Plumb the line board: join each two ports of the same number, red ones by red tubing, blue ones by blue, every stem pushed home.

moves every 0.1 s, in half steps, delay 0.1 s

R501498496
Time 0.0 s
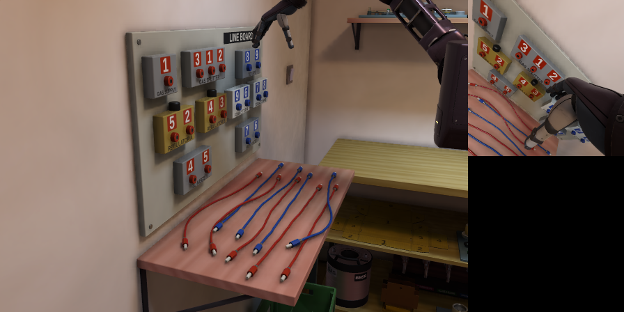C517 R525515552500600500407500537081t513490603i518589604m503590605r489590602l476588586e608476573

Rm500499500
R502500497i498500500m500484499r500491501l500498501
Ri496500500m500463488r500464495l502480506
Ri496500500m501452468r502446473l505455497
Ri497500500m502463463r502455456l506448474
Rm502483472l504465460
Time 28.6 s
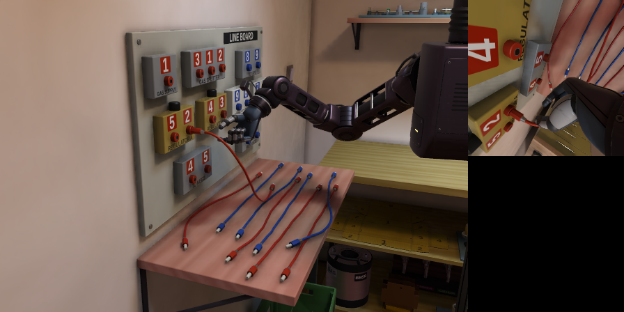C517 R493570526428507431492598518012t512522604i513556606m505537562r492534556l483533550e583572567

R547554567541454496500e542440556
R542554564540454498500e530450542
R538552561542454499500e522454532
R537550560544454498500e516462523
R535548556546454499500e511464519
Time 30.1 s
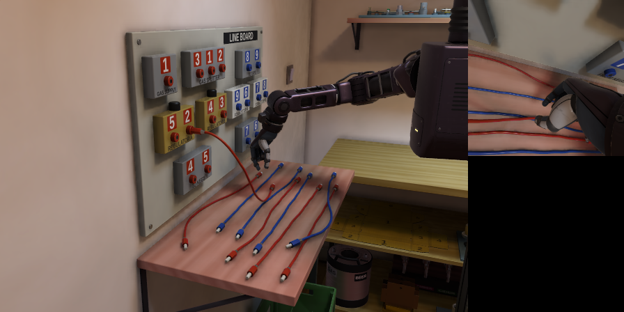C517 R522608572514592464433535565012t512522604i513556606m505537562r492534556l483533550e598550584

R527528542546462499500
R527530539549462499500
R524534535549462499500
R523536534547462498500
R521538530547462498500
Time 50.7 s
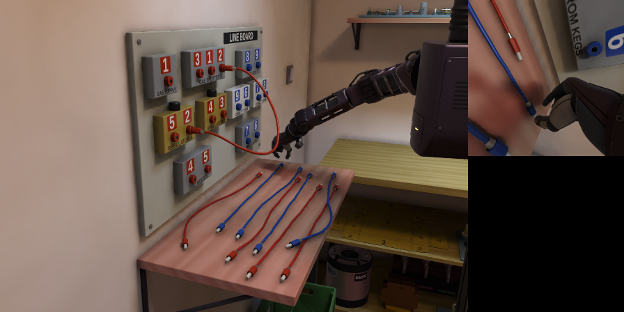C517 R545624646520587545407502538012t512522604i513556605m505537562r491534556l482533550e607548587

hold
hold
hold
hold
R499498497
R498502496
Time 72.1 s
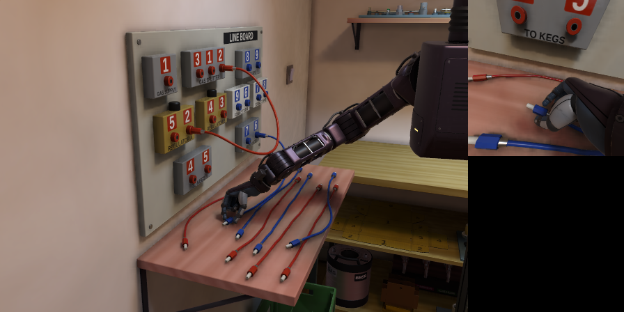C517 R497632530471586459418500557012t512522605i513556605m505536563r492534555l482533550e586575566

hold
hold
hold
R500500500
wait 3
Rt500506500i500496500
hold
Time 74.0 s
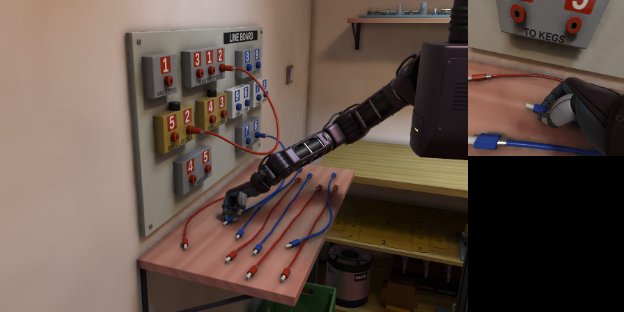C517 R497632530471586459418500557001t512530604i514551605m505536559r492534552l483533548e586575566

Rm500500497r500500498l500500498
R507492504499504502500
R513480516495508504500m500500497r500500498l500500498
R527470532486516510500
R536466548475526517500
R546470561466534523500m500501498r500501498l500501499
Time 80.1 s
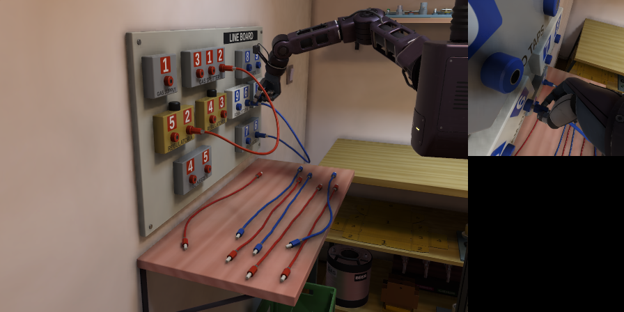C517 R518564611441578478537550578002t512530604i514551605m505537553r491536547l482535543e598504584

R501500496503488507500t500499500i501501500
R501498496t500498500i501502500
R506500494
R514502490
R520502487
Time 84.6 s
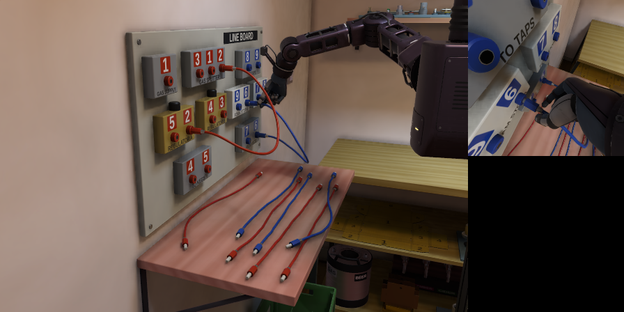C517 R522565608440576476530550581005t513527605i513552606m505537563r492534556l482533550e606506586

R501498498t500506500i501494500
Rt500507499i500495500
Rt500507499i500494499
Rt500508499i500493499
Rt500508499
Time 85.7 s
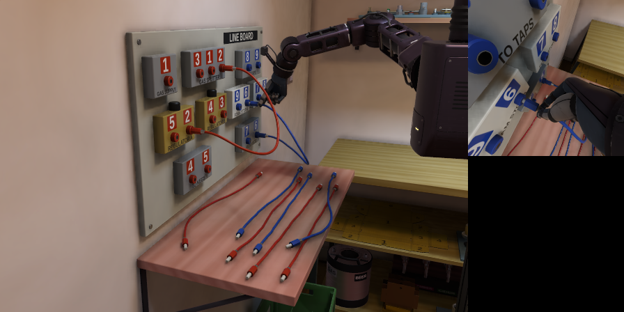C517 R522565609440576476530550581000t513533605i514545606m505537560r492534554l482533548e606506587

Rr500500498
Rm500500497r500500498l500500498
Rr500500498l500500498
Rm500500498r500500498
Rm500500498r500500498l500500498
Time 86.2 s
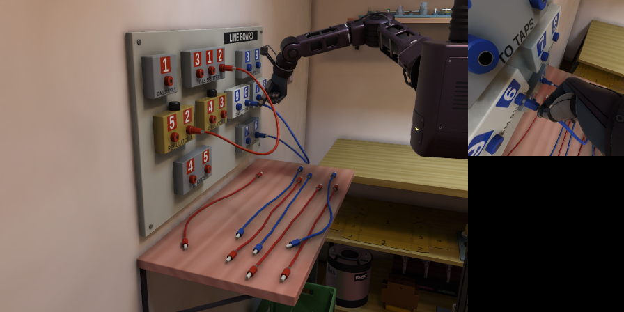C517 R522565609440576476530550581000t513534605i514543605m505537556r492534550l482533545e606506586

R497498498m500500498r500501498
R489500502m500500498l500501499
R478500504m500501498r500501499
R471500507r500501499
R466500508l500501499
R467502507
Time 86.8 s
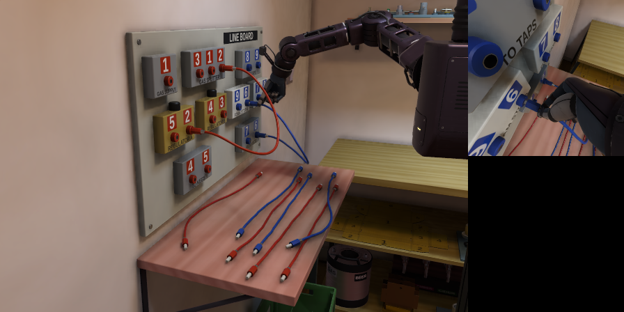C517 R521565609440576476531550581000t512534605i514543606m505538553r492535548l482534544e603505586

Ri506472483r500501499
R478500504
hold
hold
hold
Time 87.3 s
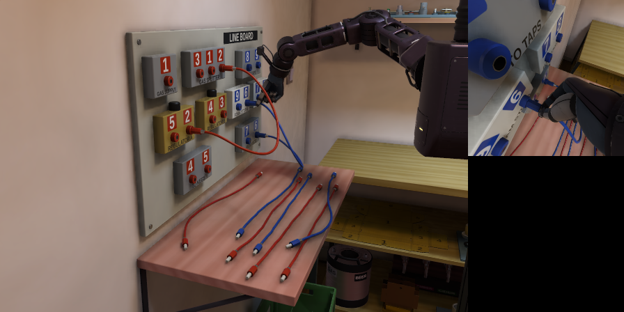C517 R520565609440577476531550581000t511535605i514543605m505538552r492536547l482535543e601505585

R478500504
R486500503
R493498500
R499498497
R505498496
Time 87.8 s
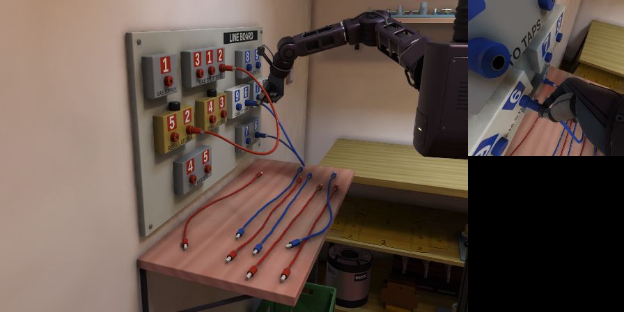C517 R520565609440576476530550581000t511535605i514543606m505538552r492536547l482535543e602505585

hold
R502496497
hold
hold
Rt504524489i504477488
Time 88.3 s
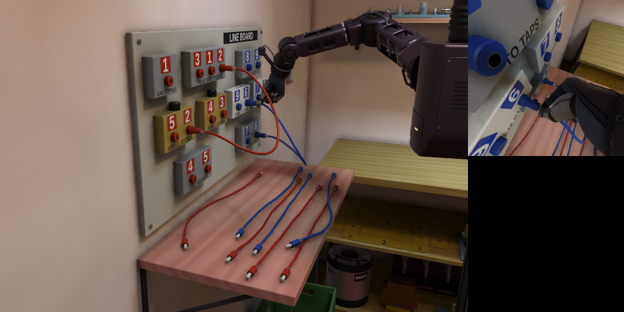C517 R520565609440576476530550581000t511535605i514543606m505538552r492536547l482535543e604506586

Rt503516494i503485494
hold
Rt503511496i502490496m500499502r499500501l500500501
Rt502500499i500500499m500500505r500497503l500499502
Rt502492500i499508500m500499508r500498505l501498506
Rt502489500i499510500m500500506r500499504l500499504
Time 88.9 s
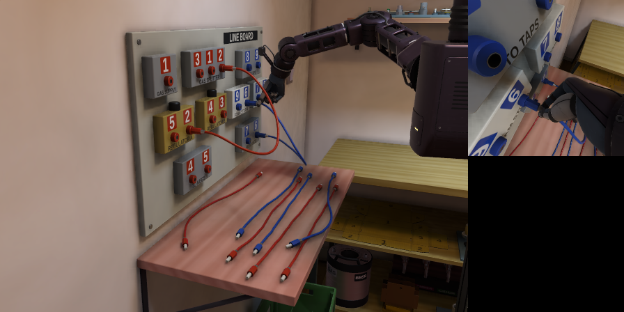C517 R520565609440576476530550581000t511535605i514544606m505537554r491535548l482535543e604505586

Rt502489500i499509499r500500503l500499503
Rt500495500m500500502l500500501
Rt500499500i499502500r500500502l500500501
Rl501500501
Rm500499501r500500502l500500501
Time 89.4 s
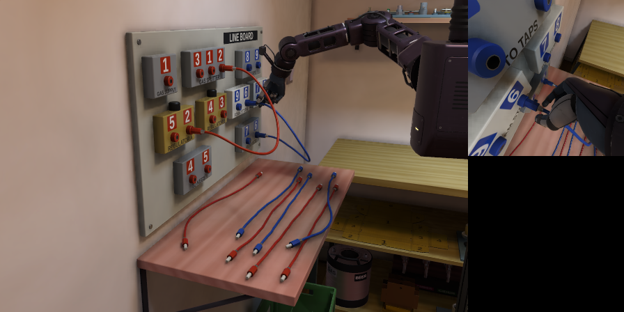C517 R521565609440576476530550581009t512524605i513555605m506537561r492534553l482533548e605505586

Ri500499500r500500502l500500501
Rl500500501
hold
hold
hold
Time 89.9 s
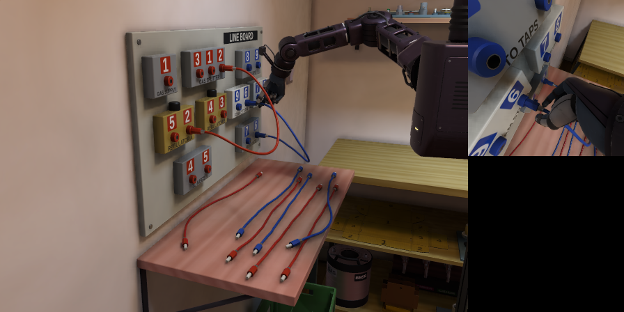C517 R520565609440576476530550581008t513525605i513554605m506536562r492534555l482533550e605505586

R501498498
R503498499
hold
hold
hold
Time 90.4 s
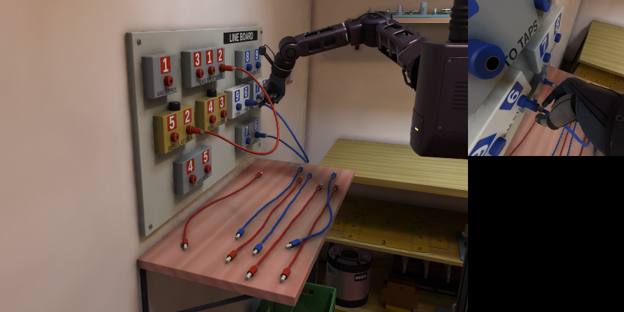C517 R521565609440576476530550581008t513525605i513554605m506536562r492534555l482533550e605506586

Rt500497500i500503500
hold
Ri500502500
hold
R504492501
R512480503502498501500
R526472498501494506500
R543470478502486511500
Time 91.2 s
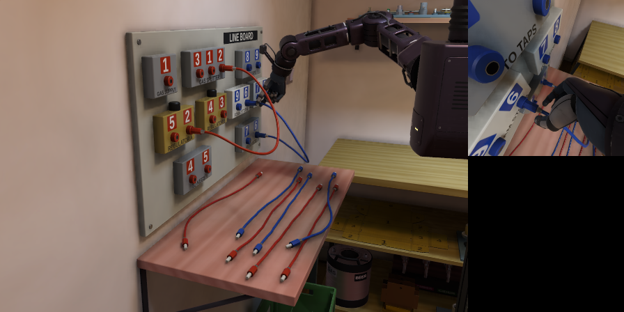C517 R522564610440576476530550582012t512522605i513556605m506536562r492534555l482533550e606506586

R555480450505478518500
R552494417506472523500
R542510396508468524500
R532520390508466524500e558656485
R524530391511468524500e550616475
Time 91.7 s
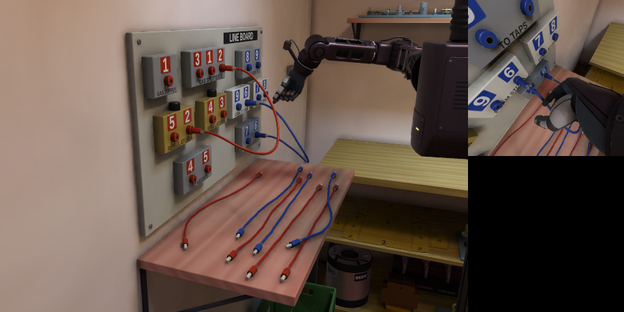C517 R533560595434567466505549587012t512522605i513556605m506536562r492534555l482533550e628530589

R521544396512468522500e546590470
R513552398513468523500e540580469
R505562402514466522500e534572467
R499568408514466522500e527572463
R492574411516468520500e518572462
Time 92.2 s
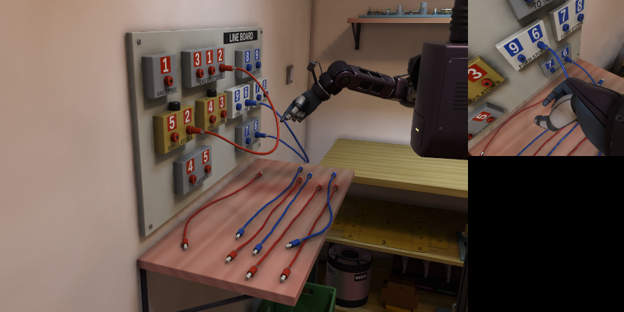C517 R538571569433558454470536589012t512522605i513556605m506536562r492534555l482533550e638554582

R488576410518468519500
R485576411521468516500
R482574411522468514500
R479570412521470512500
R479566409523470508500
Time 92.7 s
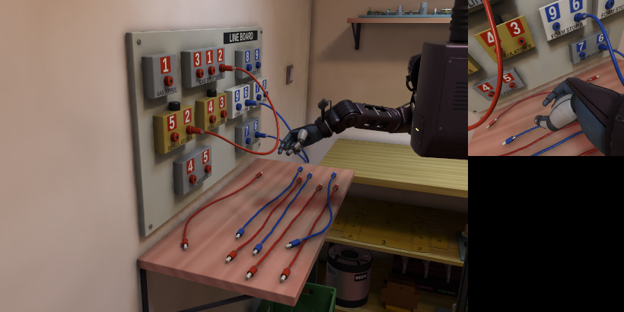C517 R535590546438556445442514580012t512522605i513556605m506536562r492534555l482533550e639572572

R476564405524472507500
R472558405525472502500
R467552401526472498500e442544464
R464550402526472493500e430538468
R463548404525472491500
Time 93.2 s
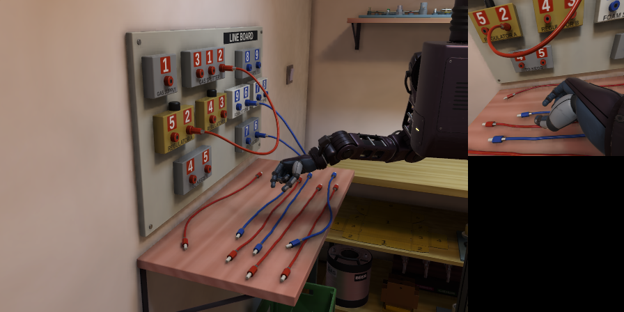C517 R529606521450566444423496563012t512522605i513556605m506536562r492534555l482533550e629588560

R461550407524472485500
R460554411525474481500
R465554426522476478500
R471550450516480479500
R479536470510486485500
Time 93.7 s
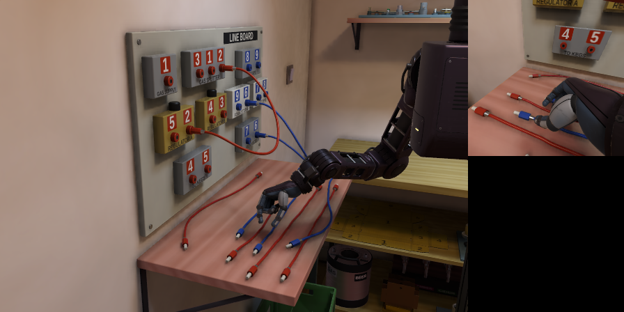C517 R520621499473583451409495542012t512522605i513556605m506536562r492534555l482533550e608596549

R490518486506494492500
hold
hold
R493510488500502500500
R484524480
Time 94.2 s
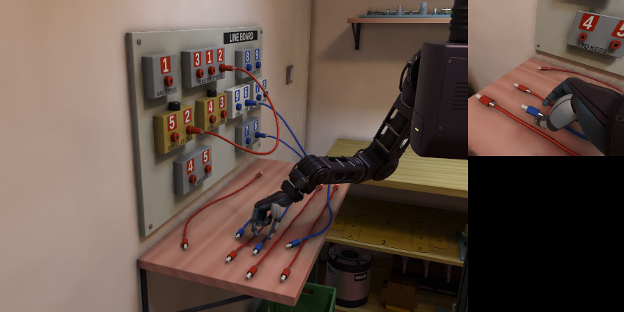C517 R517626495482587454407500536012t512522605i513556605m506536562r492534555l482533550e602596547

R486530481500502500500
R492526487
R497516493
R499506497
R500502500500502500500
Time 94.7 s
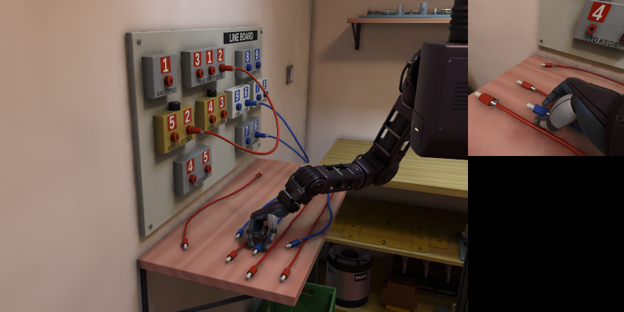C517 R515632492482587454407500537012t512522605i513556605m506536562r492534555l482533550e601598542

hold
hold
Rt500506500i500495500
hold
Rt500506500i500495500
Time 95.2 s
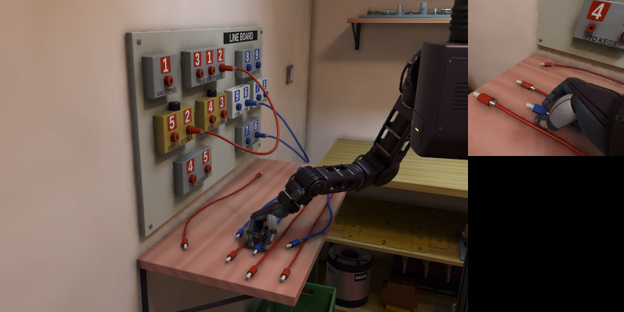C517 R514632492481587454408500538008t513524605i513554605m506536562r492534555l482533550e601598541

Rt500505500i501495500
Rt501504499i501496499
Rt501513495i502487495m500500498r500500498l500500499
Rt503522490i504479490m500500497l501500498
Rt502525489i504477489r500500497
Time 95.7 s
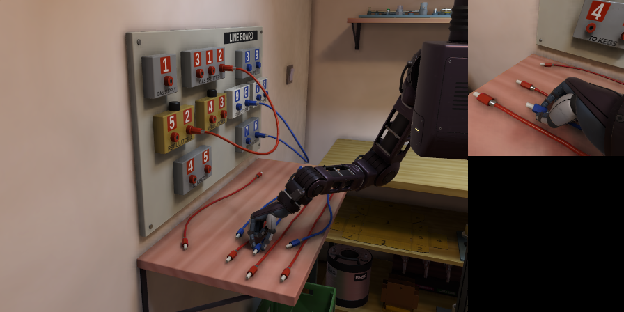C517 R514632492481587454408500538003t513528604i513551605m506536561r492534555l482533549e601598542

Rt503524489m500500497l501501498
Rm500500497r500500498l501500498
Ri504477489r500500498
Rt503523490m500500497r500500498l500500498
hold
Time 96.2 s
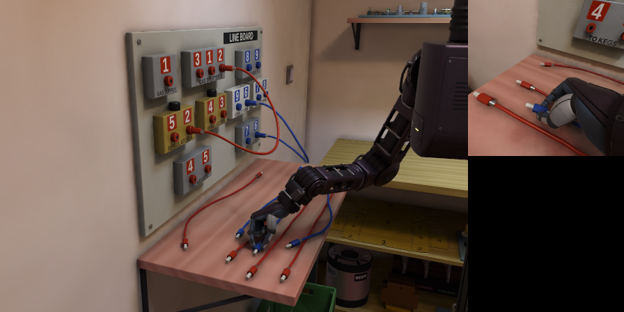C517 R514632492481587454408500538002t513529604i514550605m506536557r492534551l483533546e601598542

R501496498m500500497r500500498l500500498
R503480507498502503500e503494517
R506462521492504504500
R511444538483508508500m500501499r500501498l500501499
R516432556476514511500
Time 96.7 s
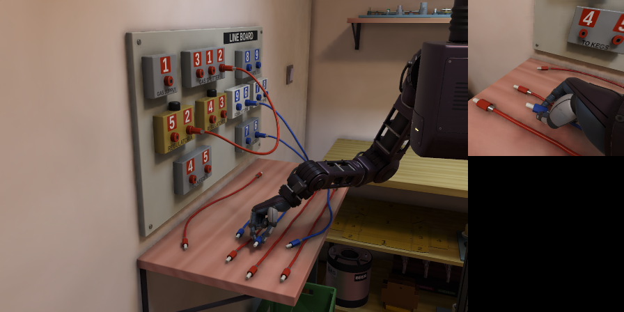C517 R515626495478584451408500540002t513529604i513550605m506537554r492534549l482533544e602597545

R520426571473518508500
R520426578470518506500
R520430583470520502500
R520434585469522499500r499501499l500501499e542454564
R522436586472524496500e542448564
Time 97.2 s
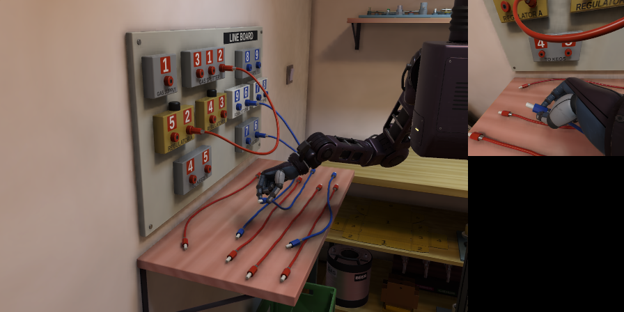C517 R520608514465568436416507554002t513529604i513550605m506537553r492534548l482534543e613590559

R521436588474524492500
R521436588473526490500
R520436590473526487500
R518436589477528485500
R515434586478528483500
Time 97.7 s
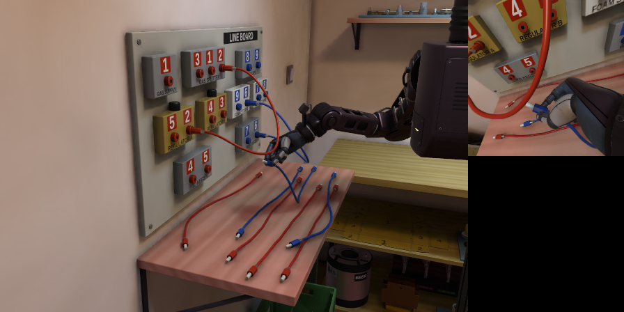C517 R525590538455555430432529567002t513529604i513550605m506537553r491535547l482535543e623575574

R514432584479530481500
R511430584480532480500
R509428580482532481500
R507424579482532481500
R505422580483532479500e494418527
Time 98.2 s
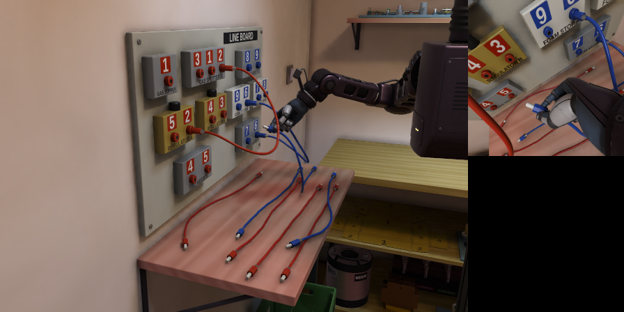C517 R528572560445551434459552575002t513529604i513550605m506537553r491535547l482535543e626557584

R501424578486532478500e496390528
R502428573488532478500
R505432573489532481500
R506448557491524484500
R502470533495514489500
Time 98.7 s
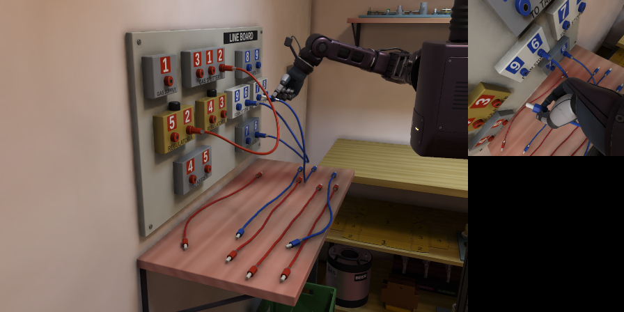C517 R529554581437554445491566575002t513529604i513550605m506537553r491535547l482535543e624534590

R501484517497508493500e487502501
R501488513498506496500e499486502
R504486512499506497500e499484502
R502486511499506497500e499486502
R501486513499506494500e498480503
